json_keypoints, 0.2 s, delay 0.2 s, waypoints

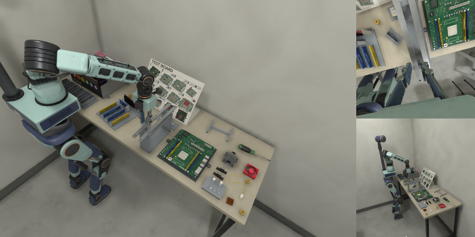R 230 -437 219, 0 0 -100, -1 -100 0, 27. Base. Camera -302 -895 1009, 61 31 -73, 55 -83 11
{"arm": {"points": [229.1, -437.3, 339.1, 229.9, -413.7, 219.1, 229.4, -460.8, 219.1]}, "base": [0.0, 0.0, 0.000]}

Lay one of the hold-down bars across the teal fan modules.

{"arm": {"points": [228.0, -433.1, 316.7, 228.6, -409.4, 196.8, 228.5, -456.5, 196.7]}, "base": [0.0, -0.3, 0.000]}
